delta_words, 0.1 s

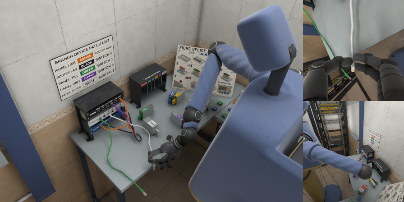R 19 1173 804, -63 77 -8, 77 63 5, 2, tips 0 -13 159, 15 9 159, -15 14 162. Base. Camera 1205, 0 67 74, 100 -1 0

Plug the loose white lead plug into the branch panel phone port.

R left 6 up 4 away 4 tipaway 1 tipright 6 close 2t500515490i500491495m500484492 B500500500
